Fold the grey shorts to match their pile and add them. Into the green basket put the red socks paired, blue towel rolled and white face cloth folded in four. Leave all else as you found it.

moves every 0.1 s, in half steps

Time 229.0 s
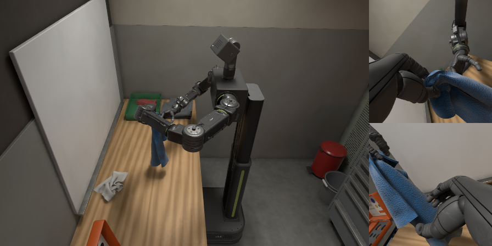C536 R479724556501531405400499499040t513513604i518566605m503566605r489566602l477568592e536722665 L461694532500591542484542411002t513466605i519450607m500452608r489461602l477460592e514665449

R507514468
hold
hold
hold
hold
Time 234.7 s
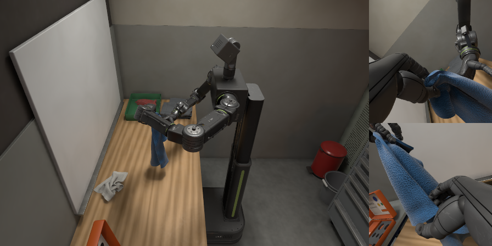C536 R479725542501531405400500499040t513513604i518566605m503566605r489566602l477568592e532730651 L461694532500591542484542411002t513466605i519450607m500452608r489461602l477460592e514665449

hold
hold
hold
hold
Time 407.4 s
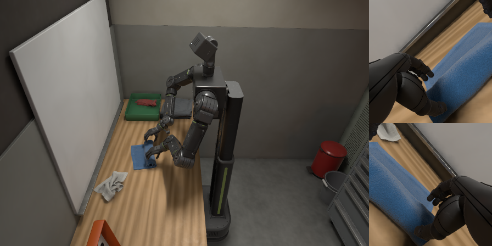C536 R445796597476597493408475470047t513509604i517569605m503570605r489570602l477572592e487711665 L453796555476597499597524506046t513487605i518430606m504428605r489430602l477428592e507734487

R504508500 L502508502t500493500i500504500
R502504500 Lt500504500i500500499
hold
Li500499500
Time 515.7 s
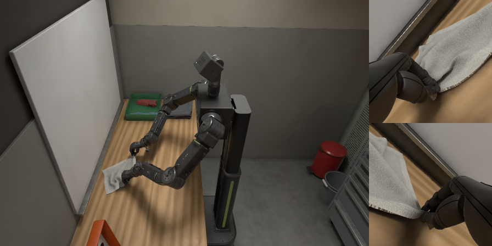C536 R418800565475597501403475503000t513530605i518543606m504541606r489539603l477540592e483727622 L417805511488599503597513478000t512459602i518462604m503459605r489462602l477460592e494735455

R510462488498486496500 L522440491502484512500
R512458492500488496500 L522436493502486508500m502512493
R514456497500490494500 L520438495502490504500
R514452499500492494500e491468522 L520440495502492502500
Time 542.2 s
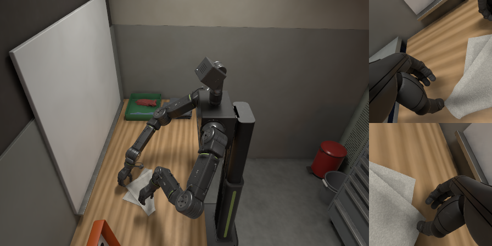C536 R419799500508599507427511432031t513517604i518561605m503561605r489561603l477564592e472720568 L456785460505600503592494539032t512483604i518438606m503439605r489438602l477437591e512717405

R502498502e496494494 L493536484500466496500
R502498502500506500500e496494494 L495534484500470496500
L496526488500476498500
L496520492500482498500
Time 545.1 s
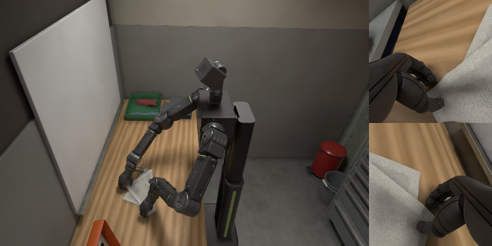C536 R419807500508599507424511436031t513517604i518561605m503561605r489561603l477564592e475724563 L455807457508599506577490563031t512483605i518439606m503439605r489438602l477437591e510728414

R502500502 L502506502
L502506502
R502502502 L502506502
L502504502
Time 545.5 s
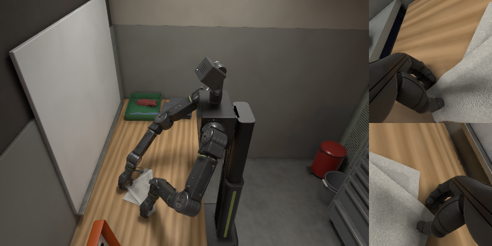C536 R419808500508599507424511436031t513517604i518561605m503561605r489561603l477564592e475724562 L455808458508599506577490563031t512483605i518439606m503439605r489438602l477437591e510729414

R504500502 L504504502
R504500502 L504504502
Lt500500499
Li499500499
R502500502 Lt501500499
hold
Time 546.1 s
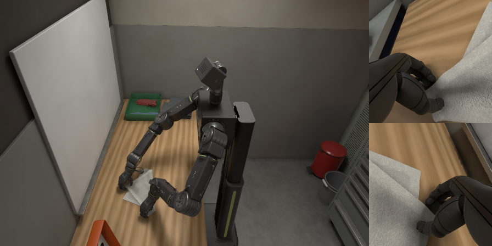C536 R419808500508599507424511436031t513517604i518561605m503561605r489561603l477564592e475724562 L455809458508599506577490563032t512483604i517439605m503439605r489438602l477437591e510729414

Lt501499500
hold
L502502502
Li500499501
Rt500504500i500495500m500496500r500494500l500495500 Lt500496501i500503501m500504501r500505500l500506500
R504498502 Li500504500m500504500
Rt500504500i500495500m500496500r500494500l500495500 Lt500496500i501505500m500505500r500506500l500505500
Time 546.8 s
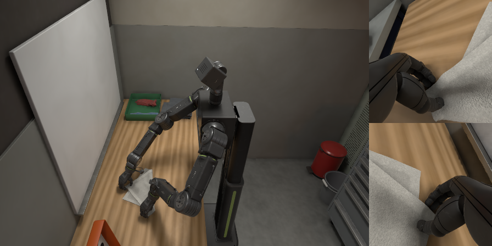C536 R419808500508599507424511436026t513519604i518558605m503558605r489557603l477560592e475724562 L455808458508599506577490563028t513482605i517441605m504442606r489442602l477441591e510729414

Rt500504500i500495500m500496500r500494500l500495500 Lt500494500i501506500m500506500r500506500l500505500
Ri500495500m500496500r500494500l500495500 Lr500506500l500505500
R502500502t500504500i500495500m500495500r500494499l500495500 Lt500494500i500505500m500506500r500506500l500505500
R502502502t500504500i500495500m500495500r500494499l500495500 Lt500492500i500506500m500506500r500506500l500505500
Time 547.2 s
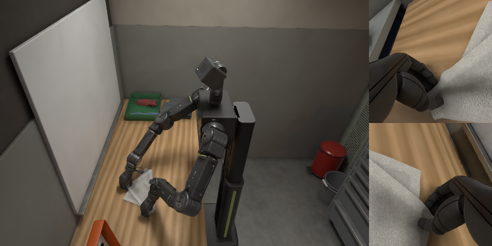C536 R419808501508599507424511436017t513523604i518552605m503553605r489550602l477554592e475724562 L455809458508599507577489563020t512480605i518447606m504448606r489449602l477447591e510729414

Rt500504500i500495500m500495500r500494500l500495500 Lt500497500i500506500m500506500r500506500l500505500
R502502500t500505500i500495500m500495500r500495500l500495500 Lt501497499i500506500m500506500r500506500l500505500
Rt500505500i500494500m500495500r501495500l500495500 L502504500i500506500m500506500r500506500l500505500
Rt500506500i500494500m500495500r501494500l500495500 Li500506499m500506499r500506500l501505500
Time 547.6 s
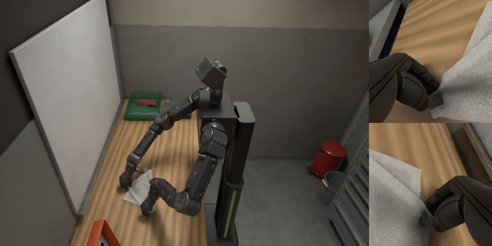C536 R419808501508599507424511436008t513526605i518546606m503547605r489543602l477548592e475725562 L455809458508599507577489563012t512479605i518454606m504455606r489456603l476453592e510729414

R502502502t500507500i500494499m500495500r500495500l500494500 Li500507498m500506499r500506499l501505500
Rt500508499i500493498m500495500l500494500 Lm500505500l500505500
Rt500509499m500495500 Lm500503500l500504500
Rt501506498i499498499m500498499
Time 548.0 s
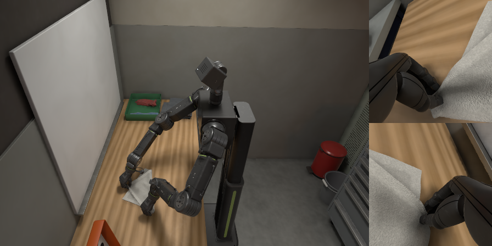C536 R419808500508599507424511436002t512528606i519542606m503543606r489539602l476541592e475725561 L455809458508599507577489563006t513479605i518460604m504461606r489462602l476459592e510729414

Rt502522493i498490496m501494497
Rt505536483i497482491m501490494
Rt507544473i497477487m501487492
Lt501487498i499501500m500502499
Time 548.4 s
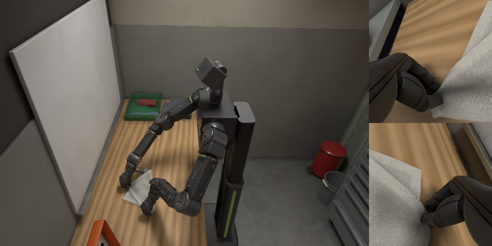C536 R419808500508599507424511436000t512530605i518542605m503544607r489539602l476540592e475725561 L455809458508599507577489563006t512479605i518460604m503462606r489462602l477460592e510729414

R502502502 Lt503473491i498508496m501506496
R502504502m501485492 Lt505461480i498516491m501510493
Lt506459477i498519489m501512492
R502502502 Lt506461478i499518490m500512493
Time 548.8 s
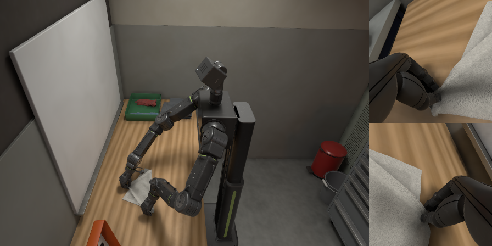C536 R419809500508599507424510436000t512531605i518542606m503545607r489539602l476540592e475725561 L455809458508599507577489563000t512474604i517460604m504461605r489462602l477460592e510729414

Lt506461478m501512493
R502502504 Lt506460478i498520489
L502504500
Lt506460477
R504502504 Li498521488
L502502502t506459477
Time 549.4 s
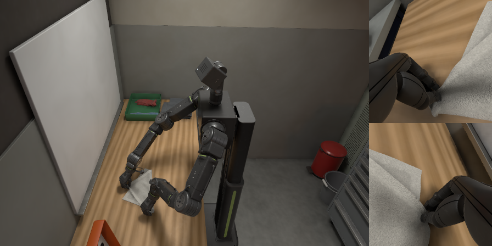C536 R419809500508599507424510436000t512531605i518542606m503545607r489539602l476540592e475725562 L455809458508599507577489563000t512474604i517461604m503461606r489462602l477460592e510729414

hold
L504504502
hold
L504502502
hold
hold
hold
L504504502
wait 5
R506488506 L504496502500502498500
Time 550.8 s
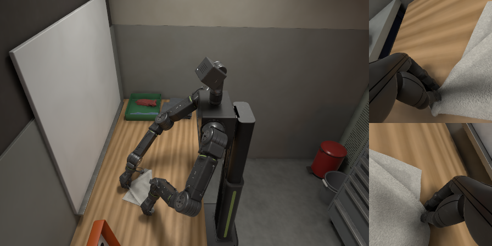C536 R419809500508599507424510436000t512531605i518542606m503545607r489539602l476540592e475725562 L455809458508599506577490563000t512473605i517461605m503461606r489462602l477460592e510729414

R508474508 L504486502500506498500
R512456510502502498500 L504474504502508498500
R516442513502502496500 L506466504502510498500
R521438515t507541474 L508462506502512496500
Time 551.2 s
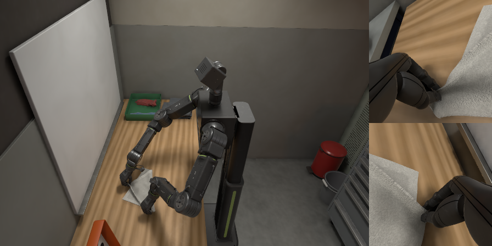C536 R421803502509599508424512437000t512532605i518543606m503545607r489539602l476540592e473722568 L456805458510599507579488560000t512473605i517461605m503461606r489462602l477460592e511728412

R525440517502502496500 L508462506502512496500i497521487
R529444519500504498500 L508462506502516498500
R531448519500510500500 L510464508500518502500t506459476
R535452521498512502500e494480552 L512466508500520504500
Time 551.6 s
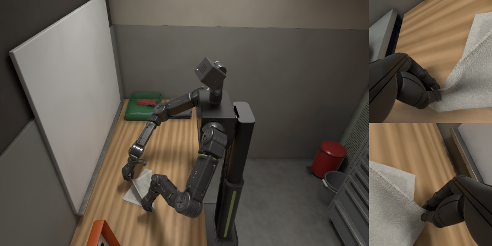C536 R425793504510599508422513439000t512532605i518543606m503546607r489539602l476540592e471718578 L457799459512599507584486552000t512473605i518460605m503461606r489462602l477460592e511724409

R539456524498514504500e498482552 L514468511498520504500t506459476
R545458528498514504500 L516468511498520504500
R549460528498514504500 L516470511498520504500
R555462530498514502500 L518470513498520504500
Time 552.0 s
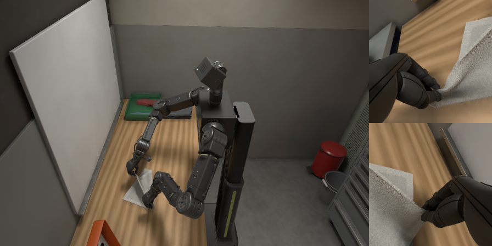C536 R432786508508600506417510445000t512533605i518543606m503546607r489539602l476540592e471715587 L459794461510599505590489542000t513473605i518460605m503461606r489462602l477460592e513721407

R557466530498514502500 L518472513498520504500
R557472530498514502500 L520476513498518504500
R555476528498512502500 L518480511498518504500
R547482526498510502500 L516484509498514504500
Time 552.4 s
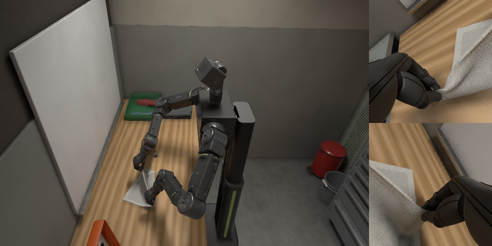C536 R441781513507600504413508452000t512533605i518543606m503546608r489539602l476540592e473716595 L462790462508600502594492532000t513473605i518460605m503461606r489462602l477460592e514719405

R537486521498508502500 L512488506500512502500
L508492504
R512496506
L502498502
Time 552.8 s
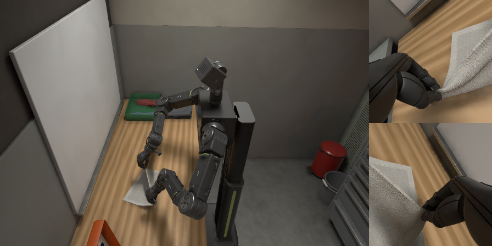C536 R445779516506600503411506455000t512533605i518543606m503546608r489539602l476540592e475716598 L463788463507600502596493527000t513473605i518460605m503461606r489462602l477460592e515718404

hold
Ri496475486
hold
hold
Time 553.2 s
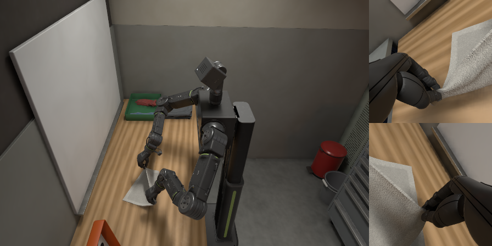C536 R445779516506600503411507455000t512533605i518543606m503546608r489539602l476540592e475716599 L463788463507600502596493527000t513473605i518460605m503461606r489462602l477460592e515718404

hold
R502500500
hold
R502502500
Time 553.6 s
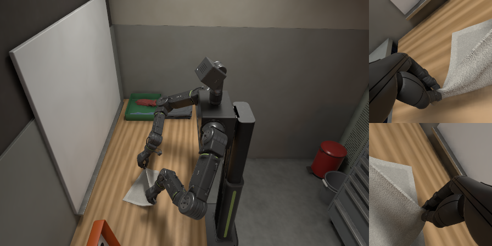C536 R445779516506600503411507455000t512533605i518543606m503546608r489539602l476540592e475717598 L463788463507600502596492527000t513473605i518460605m503461606r489462602l477460592e515718404

hold
hold
hold
hold
hold
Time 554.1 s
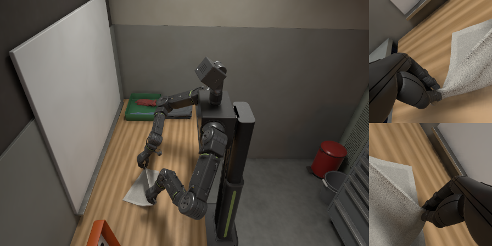C536 R445780516506600503411507455000t512533605i518543606m503546608r489539602l476540592e475717598 L463788463507600502596492527000t513473605i518460605m503461606r489462602l477460592e515718404

hold
hold
R512500508500502502500e500496506 L506498504498504502500
R523500515498504504500 L508498508498508506500
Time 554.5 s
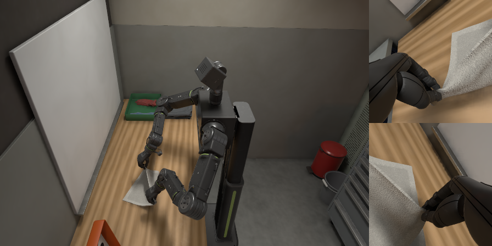C536 R446780516506600503411506456000t512533605i518543606m503546608r489539602l476540592e475717598 L463788463507600502596493526000t513473605i518460605m503461606r489462602l477460592e515718404

R539502524498508508500 L511498514498512508500
R549504530496510510500 L515500519500516512500
R557508532496512512500 L519500521500518512500
R559510532496512512500 L521500521497520514500e506500498
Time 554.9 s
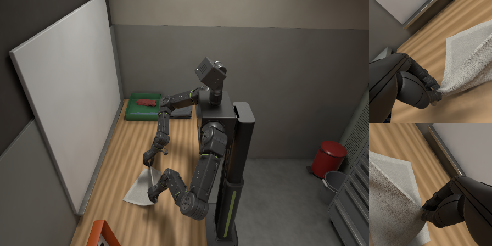C536 R454781521500600500408500461000t512533605i518543606m503546608r489539602l476540592e478719603 L465789466501600501598499517000t513473605i518460605m503461606r489462602l477460592e516719404

R559510530496512512500 L521500521498520512500
R557512528496512512500 L523502521498520512500
R557514528496512510500 L523502521500520512500
R559514528496512512500e533526519 L525502521499520514500
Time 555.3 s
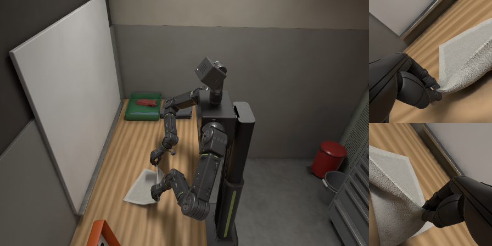C536 R463783525493600498406493467000t511533604i518543606m503546608r489539602l476540592e485724608 L468789469493600500600507506000t513472605i518460605m503461606r489462602l477460592e518719404

R559514526496512512500e531524517 L527504521499518514500
R559516524495510514500e539532518 L529506521499516514500
R559520522495508514500e575556523 L531512521499512514500
R557524522497508514500e599566526 L533518521501512514500
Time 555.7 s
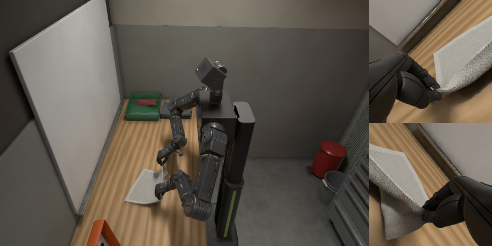C536 R472786529486599496405485473000t511533604i518543606m503546608r489539602l476540592e492730611 L473790473485599500599515497000t513472605i518459605m503461606r489462602l477460592e520721404

R559524522497508514500e607564524 L535522521501512514500
R559526524497508514500e595548520 L539526522501512514500
R559526522495508514500e585538517 L539526522501510514500
R557526522495508514500e577528515 L541526522501510514500
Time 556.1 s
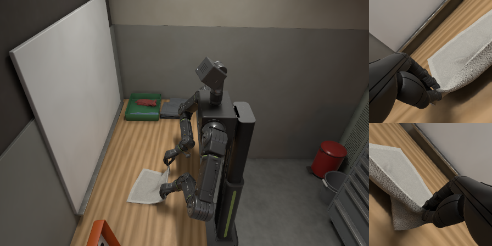C536 R482790533478597495405477478000t511533604i518543606m503546608r489539602l476540592e509739615 L479795476477597502597523490000t513472605i518459605m503461606r489462602l477460592e523724405

R557524520497506514500e576524513 L543524522501508514500
R559524520497504514500e578518513 L547522522501508514500
R559522522497504514500e578514513 L551520522501506514500
R559522522498504512500e578510513 L553520520502506512500
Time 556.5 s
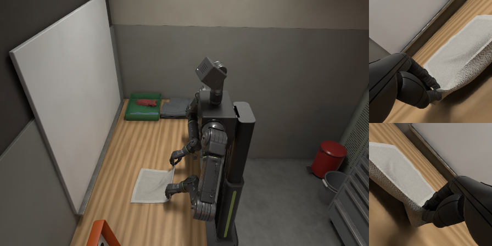C536 R491794536470595494407469481000t511533604i519543606m503546608r489539602l476540592e522743618 L486798480469595504594531486000t513472605i518460605m503461606r489462602l477460592e527729407

R555522520498504512500e574508511 L553518520502504512500
R549520518498504510500e570504509 L549516518502504510500
R539516516498502510500e558502506 L541512514502504508500e530518511
R532510511e544500506 L532510511502504506500e530514507
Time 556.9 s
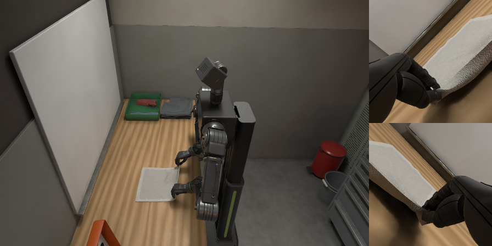C536 R498797539464593493408464483000t511534604i519543606m503546608r489539602l476540592e534744619 L494801483464593506592536484000t513472604i518460605m503461606r489462602l477460592e531733410

R520506507500500504500 L520506507e524510505
hold
hold
hold
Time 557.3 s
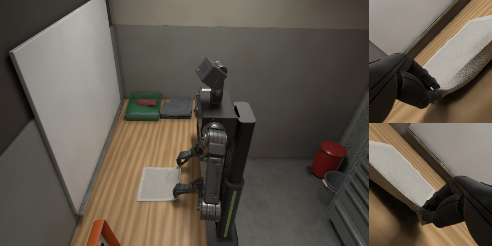C536 R500798540463593494409463483000t511534604i519543606m503546608r489539602l476540592e537744620 L495802484463593506591538484000t513472604i518460605m503461606r489462602l477460592e534734410

hold
hold
R500500500 L500500500
L500500498
hold
L500500498
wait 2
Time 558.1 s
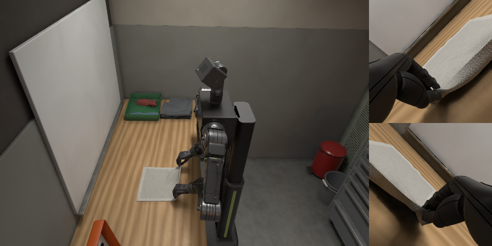C536 R500798540463593494409463483000t511534604i519543606m503546608r489539602l476540592e536744619 L495802483463593507591537484000t513472604i518460605m503461606r489462602l477460592e534734410

R490496502500500498500 L494490500498496498500
R480492501500500496500e502496504 L488480502498494496500e504498498
R464486503500500492500e502494506 L478468501498490492500e508496496
R456482502500498488500e502494506 L472462501498488488500e512496496
